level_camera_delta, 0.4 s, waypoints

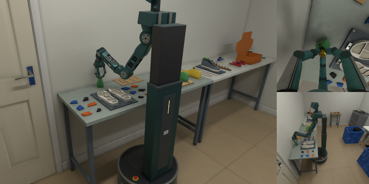R -312 673 1772, 0 100 0, 46 0 -89, 15, tips 0 -17 152, 14 8 152, -13 7 152. Base. Camera 776, 1 42 91, 100 -3 0

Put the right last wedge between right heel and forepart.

R517459514499509502486t500516492i480488487m519489488 B500500500
